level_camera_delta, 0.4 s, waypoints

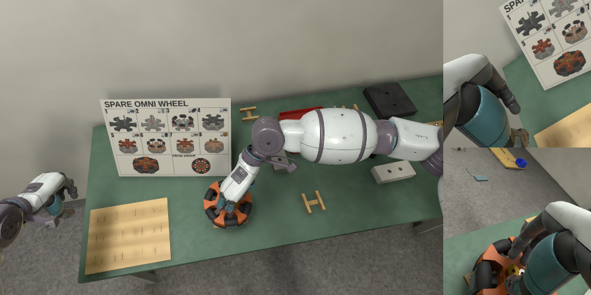R 18 796 278, -5 100 -3, -74 -6 -67, 24, tips 21 36 153, 34 80 154, 9 81 155. L -438 698 243, 0 100 0, 13 0 -99, 14, tips 21 -34 153, 23 -82 155, 8 -54 93. Base. Camera 1687, -3 86 51, 100 3 0

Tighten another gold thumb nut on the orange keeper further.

R500506500500500499492t500501499i500494500m500492500 L500500500500500500501t500500500i500500500m500500500 B500500500
